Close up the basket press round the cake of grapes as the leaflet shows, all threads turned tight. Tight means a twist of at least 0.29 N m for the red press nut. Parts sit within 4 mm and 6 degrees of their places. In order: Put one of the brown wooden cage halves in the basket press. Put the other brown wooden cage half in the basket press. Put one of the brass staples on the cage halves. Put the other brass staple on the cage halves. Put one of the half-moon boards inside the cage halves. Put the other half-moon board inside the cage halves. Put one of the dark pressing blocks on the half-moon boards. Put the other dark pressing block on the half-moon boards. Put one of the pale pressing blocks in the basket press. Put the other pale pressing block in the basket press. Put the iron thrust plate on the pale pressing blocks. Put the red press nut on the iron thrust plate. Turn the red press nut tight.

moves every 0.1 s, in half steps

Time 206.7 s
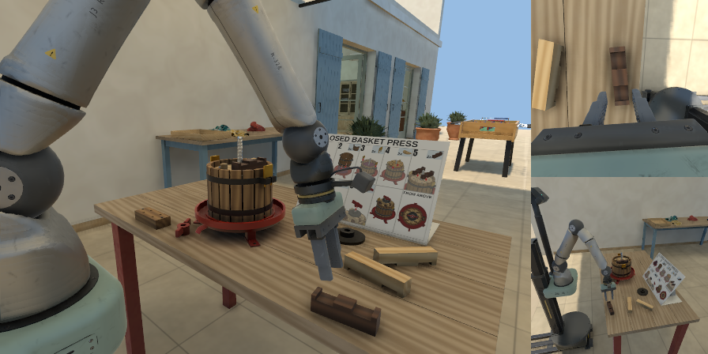C513 R529569369522597486446500416038e464439364

hold
hold
R503516497499500501522
R507536493
R511546492500498500500
R511546492
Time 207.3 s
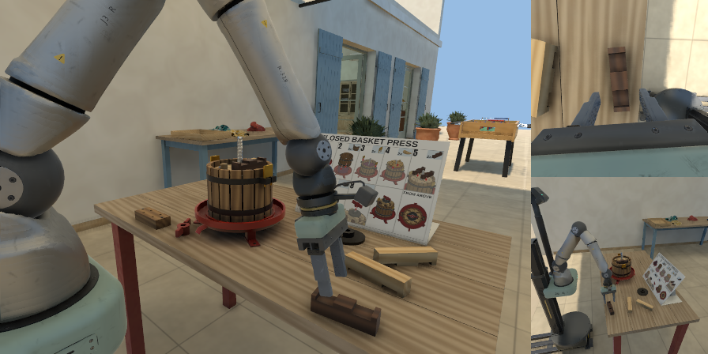C513 R530575368521597486446500416060e469443367

R510542493
R509538495
R507532496
R504524496
R503512497
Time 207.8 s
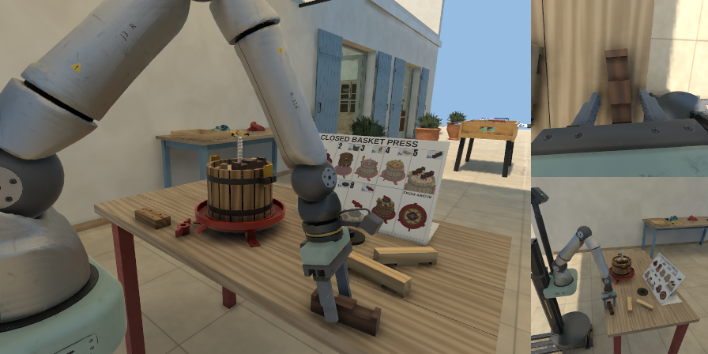C513 R533585366522597486446500416060e476449370

hold
hold
hold
R499500501500500500460
R499500501500500500460
R500500500500500500460
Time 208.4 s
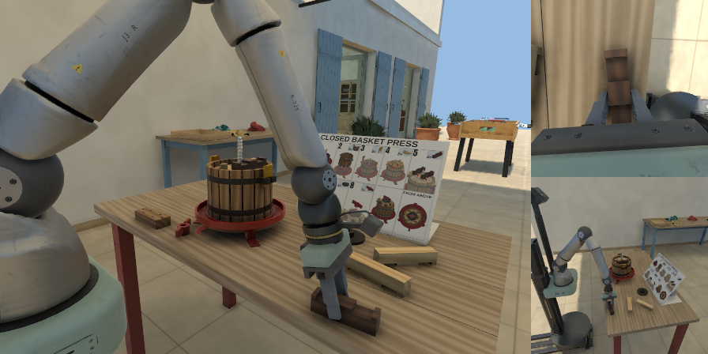C513 R533586366522597486446500416034e477450370

R500500500500500500490
R500490500500500500490
R500476500500500500490
R500466500e482478476
R500462500e481478474
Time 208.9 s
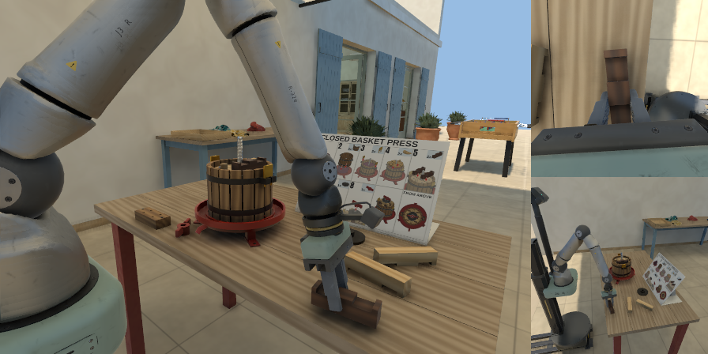C513 R533581367522597486447500415029e474447367

R501470499
R500486500
hold
hold
R490490515500494500500
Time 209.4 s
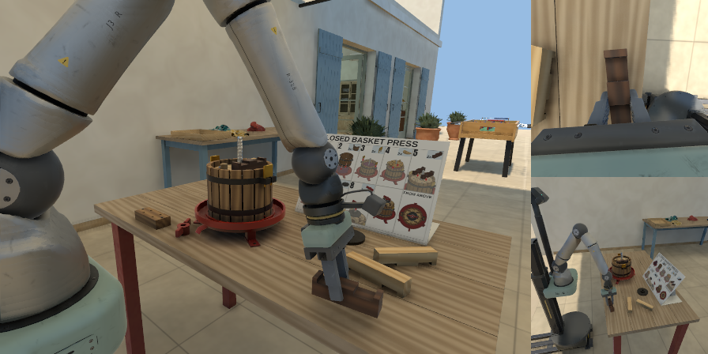C513 R533577366522597486446500416029e472444365

R480476534500486500500
R468462553500480500500
R462454567500476500500
R459448573500472500500
R458448571500472500500
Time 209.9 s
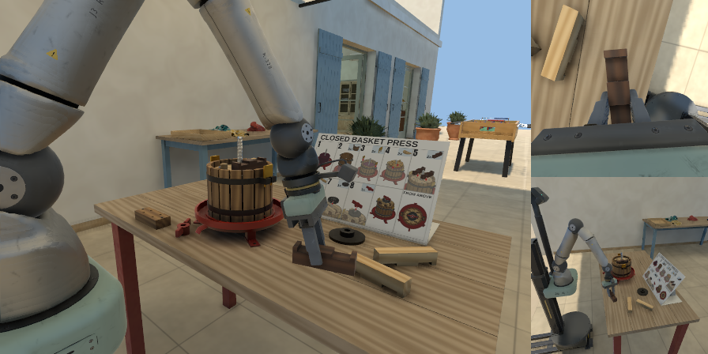C513 R524567382524597491465500407029e460437365

R458448571500472500500
R458448574500472503500
R458448574500472503500
R458448571500472500500
R456448573500472500500
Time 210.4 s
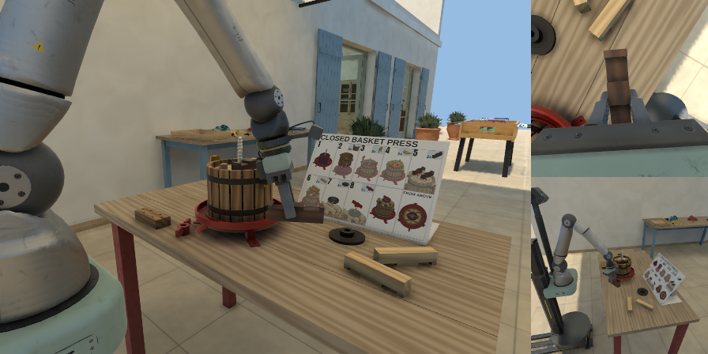C513 R512552402525597497491500400029e447432363

R459448573500472500500
R459448573500472500500
R459448573500472500500
R459448573501472501500
R458448571501472501500
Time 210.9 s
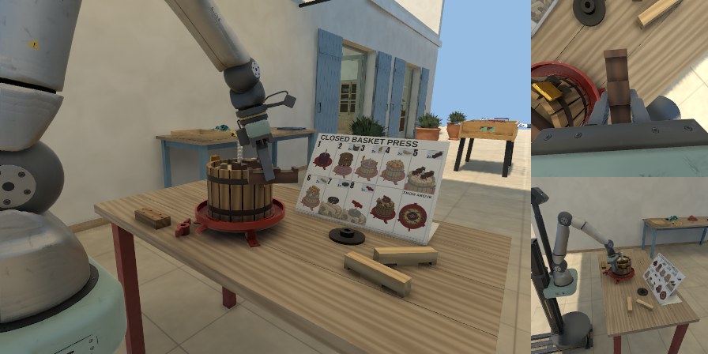C513 R500537422525597504519500402029e439429361

R456448573500472500500
R459448573500472500500
R459448573500472500500
R459450573500474500500
R458450574500472500500
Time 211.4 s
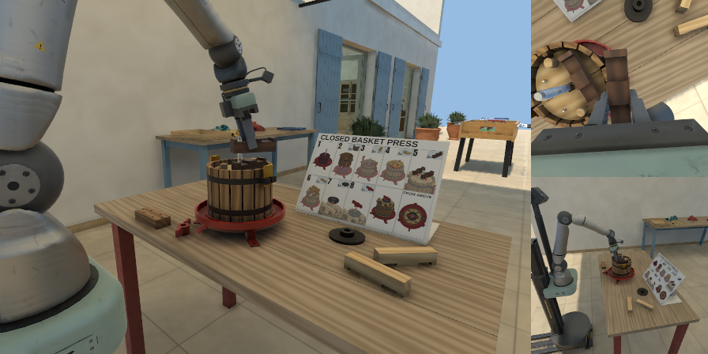C513 R488523443523597511544499410029e436429363

R458452574500472500500
R456460576503472500500
R455470580503470500500
R455490580500468500500e523516539
R459514576500470500500
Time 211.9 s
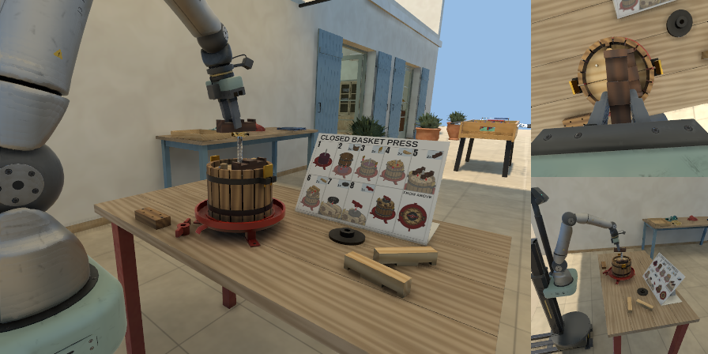C513 R476513464519597517568500427029e439432371

R469542557500478500500
R478562538500486500500
R490570518
R499568504503498500500
R499556499
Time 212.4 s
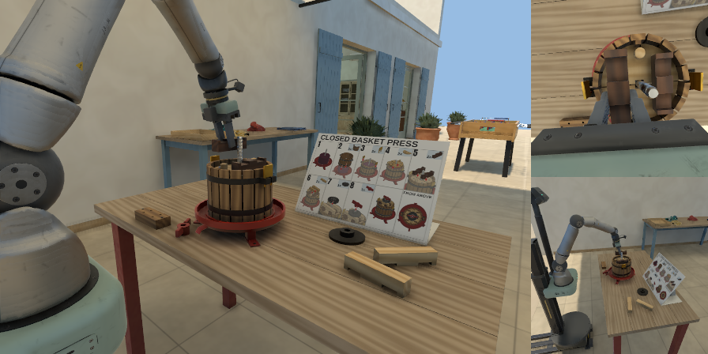C513 R471528474517597519576500435029e444437381

R499540499500500500500
R500520500
hold
hold
hold
hold
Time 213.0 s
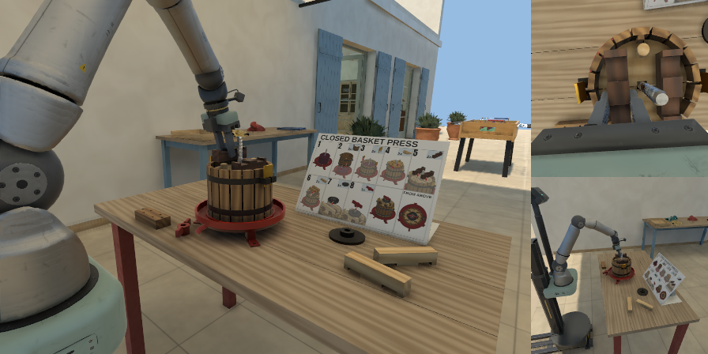C513 R471535474517597519576500435029e445438383

R499504499
R499508499
R497508500
R500508500
R500510500
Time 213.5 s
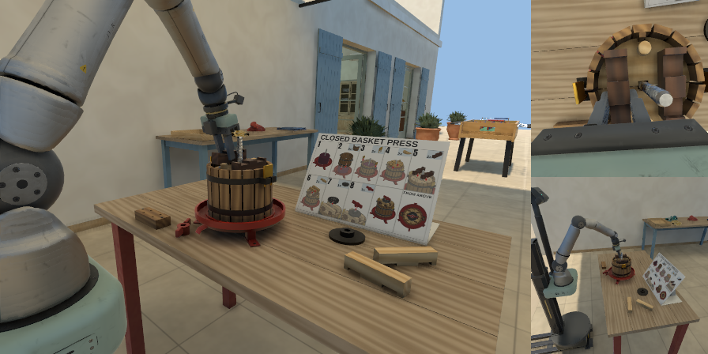C513 R470537473517597519576500435029e445438383

R500510500
R500508500
R500508500
R500510500
R500510500
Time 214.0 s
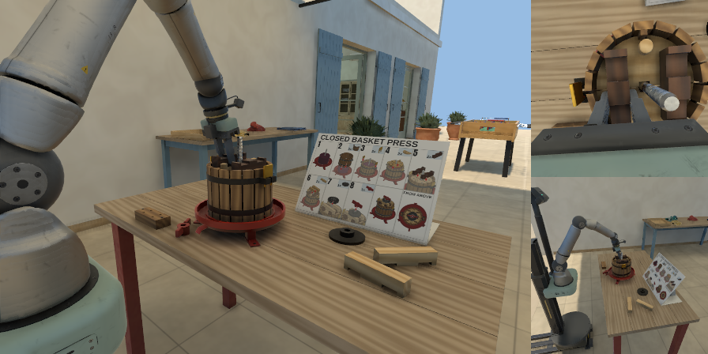C513 R470540474517597520576500435029e445439384

R500510500
R500510500
hold
R500500500
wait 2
R500500500500502500510
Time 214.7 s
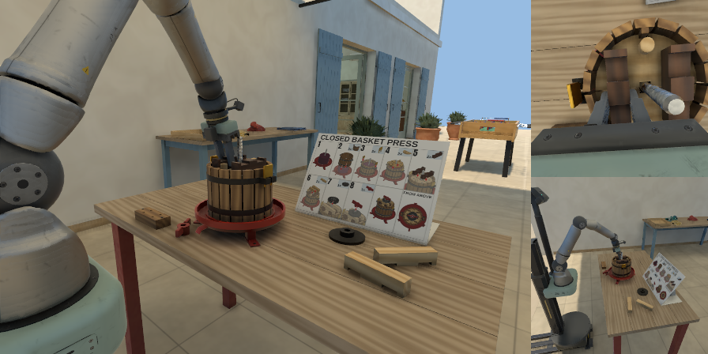C513 R470541474517597519576500435029e446439385

R500500500500502500509
hold
hold
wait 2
R500476500500498500505
R500448500
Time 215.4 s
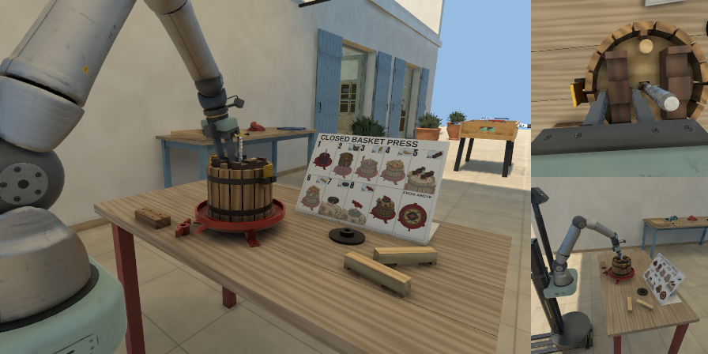C513 R470537474517597519576500435043e445439384

R501422499500500500500
R506406497500502500500
R517412489500504500500
R533430479500508500500
R567456460499514501500
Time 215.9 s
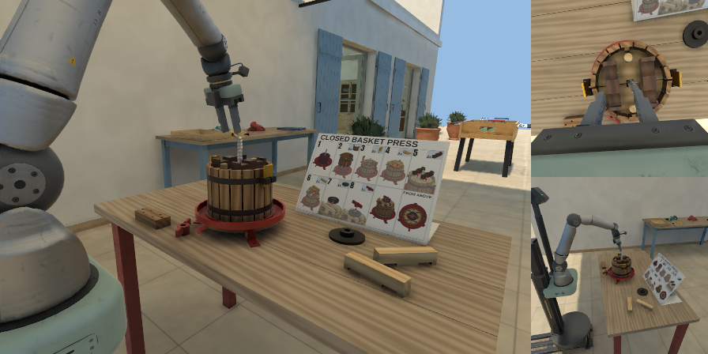C513 R476516470517597519573500432043e442434376

R586484448499518501500
R593512447499522501500
R592530445499522501500
R590544447499520501500
R587550449499520499500e537512495
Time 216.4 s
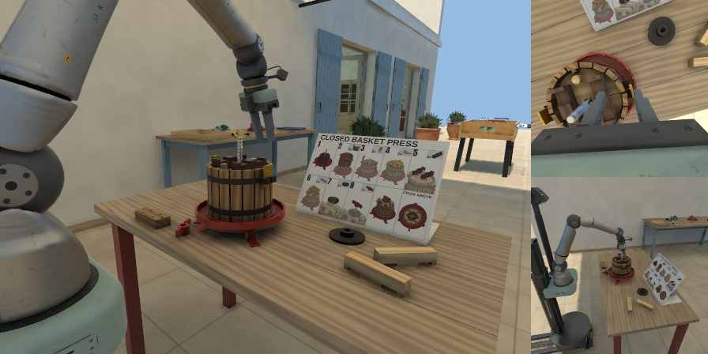C513 R501522455519597514558500419043e447435372

R586554451499518499500
R587556449500518500500
R584554449500520500500
R584552449500520500500
R586554451500518500500
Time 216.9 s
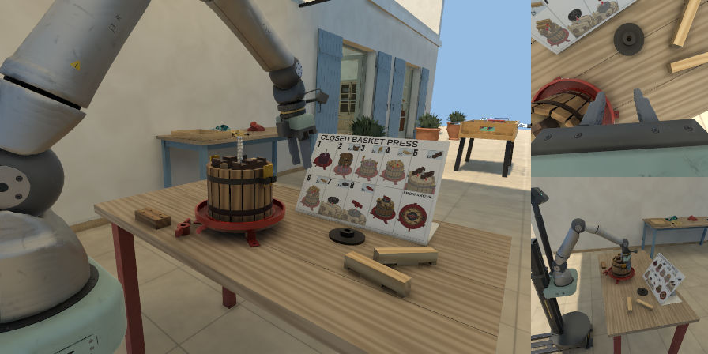C513 R525537441521597510542500409043e459440373

R586554448500518497500
R586554448500520497500
R586554451500520500500
R586554451500518500500
R584552449500518497500
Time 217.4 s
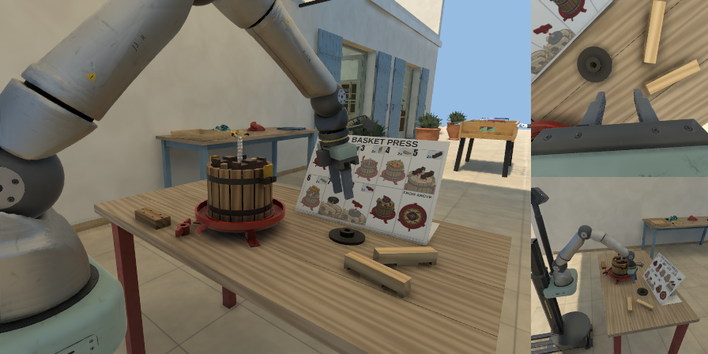C513 R550553427523597506525500403043e473449374

R583552451500518497500
R580552453501518499500
R570546457501516499500
R559536466500514497500
R543526475500510497500
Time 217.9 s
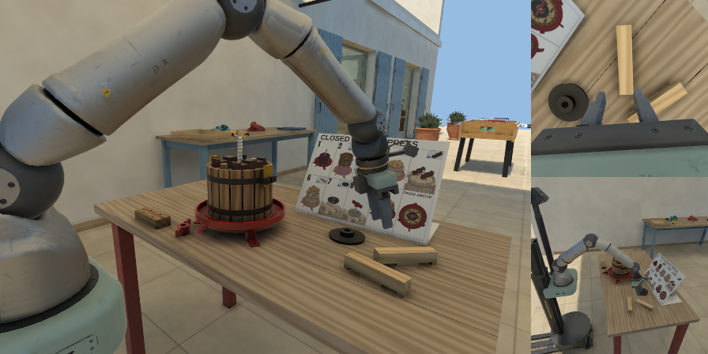C513 R569565415525597502510500400043e486461375

R530518482501506499500
R516508490
R504504499
R499500501499500499500
R500500500
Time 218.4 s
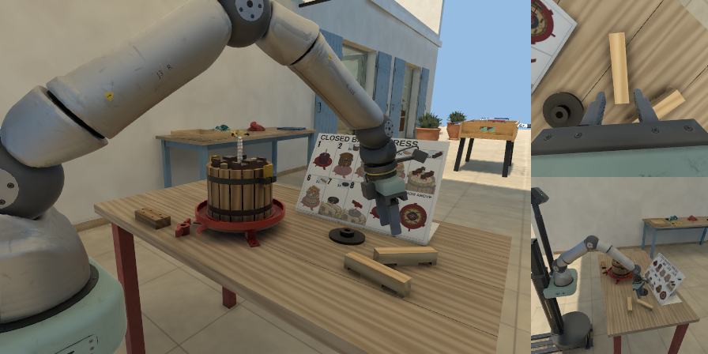C513 R572567413526597502508500400043e489464374

hold
R501504499500500500517
R506518500
R511534500
R516542499
